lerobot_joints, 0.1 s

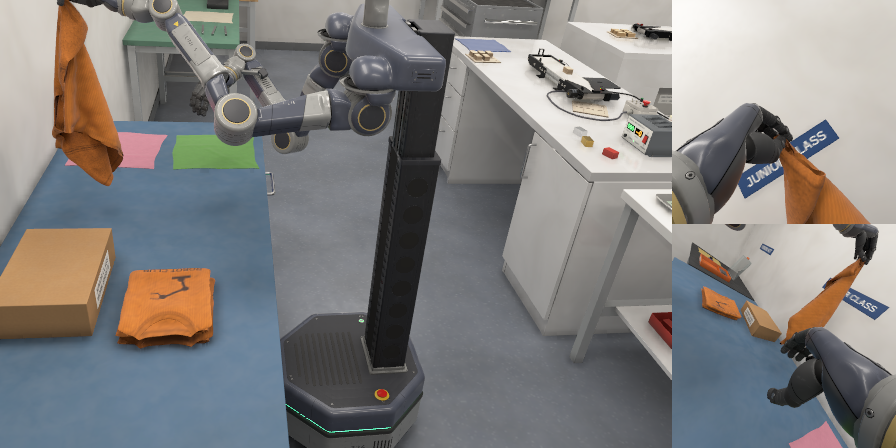R joints 16 29 28 102 63 -116 -59, 455 -245 1034, 29 41 -87, 50 71 50, 62, tips 15 9 124, 21 85 126, 4 86 125, -12 86 122, -28 88 109. L joints 5 90 -48 60 12 -40 41, 755 -13 1393, 84 -23 -50, -48 13 -87, 0, tips 12 -59 116, 23 -59 126, 2 -57 126, -12 -52 122, -28 -54 109. Torso joints 612. Base. Camera 384 1517 1727, -16 -84 -52, -99 15 7
{"right_j1.pos": 15.9, "right_j2.pos": 29.2, "right_j3.pos": 27.9, "right_j4.pos": 102.0, "right_j5.pos": 63.0, "right_j6.pos": -115.7, "right_j7.pos": -58.6, "right_grip.pos": 64, "right_thumb_x.pos": 14.7, "right_thumb_y.pos": 8.8, "right_thumb_z.pos": 124.4, "right_index_x.pos": 21.0, "right_index_y.pos": 85.3, "right_index_z.pos": 125.6, "right_middle_x.pos": 4.1, "right_middle_y.pos": 85.5, "right_middle_z.pos": 125.3, "right_ring_x.pos": -12.3, "right_ring_y.pos": 86.3, "right_ring_z.pos": 121.6, "right_little_x.pos": -27.5, "right_little_y.pos": 87.7, "right_little_z.pos": 109.1, "left_j1.pos": 5.1, "left_j2.pos": 89.8, "left_j3.pos": -47.7, "left_j4.pos": 60.1, "left_j5.pos": 12.0, "left_j6.pos": -40.2, "left_j7.pos": 41.2, "left_grip.pos": 0, "left_thumb_x.pos": 12.4, "left_thumb_y.pos": -59.2, "left_thumb_z.pos": 116.1, "left_index_x.pos": 22.5, "left_index_y.pos": -58.7, "left_index_z.pos": 125.6, "left_middle_x.pos": 2.0, "left_middle_y.pos": -57.4, "left_middle_z.pos": 125.5, "left_ring_x.pos": -12.3, "left_ring_y.pos": -51.6, "left_ring_z.pos": 121.6, "left_little_x.pos": -27.6, "left_little_y.pos": -53.5, "left_little_z.pos": 109.1, "t1.pos": 611.8, "forward.pos": 0.0, "left.pos": 0.0, "turn_left.pos": 0.0}

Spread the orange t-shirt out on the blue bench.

{"right_j1.pos": 15.9, "right_j2.pos": 29.2, "right_j3.pos": 27.9, "right_j4.pos": 102.1, "right_j5.pos": 63.0, "right_j6.pos": -115.7, "right_j7.pos": -58.6, "right_grip.pos": 64, "right_thumb_x.pos": 14.8, "right_thumb_y.pos": 8.5, "right_thumb_z.pos": 124.4, "right_index_x.pos": 20.9, "right_index_y.pos": 85.5, "right_index_z.pos": 125.6, "right_middle_x.pos": 4.1, "right_middle_y.pos": 86.0, "right_middle_z.pos": 125.3, "right_ring_x.pos": -12.4, "right_ring_y.pos": 86.9, "right_ring_z.pos": 121.6, "right_little_x.pos": -27.5, "right_little_y.pos": 87.8, "right_little_z.pos": 109.0, "left_j1.pos": 5.1, "left_j2.pos": 89.8, "left_j3.pos": -47.7, "left_j4.pos": 60.1, "left_j5.pos": 11.9, "left_j6.pos": -40.2, "left_j7.pos": 41.2, "left_grip.pos": 0, "left_thumb_x.pos": 20.2, "left_thumb_y.pos": -76.0, "left_thumb_z.pos": 104.4, "left_index_x.pos": 19.8, "left_index_y.pos": -36.4, "left_index_z.pos": 115.3, "left_middle_x.pos": 4.9, "left_middle_y.pos": -45.7, "left_middle_z.pos": 119.8, "left_ring_x.pos": -12.3, "left_ring_y.pos": -52.0, "left_ring_z.pos": 121.6, "left_little_x.pos": -27.5, "left_little_y.pos": -54.0, "left_little_z.pos": 109.1, "t1.pos": 611.8, "forward.pos": -0.1, "left.pos": 0.1, "turn_left.pos": 0.0}
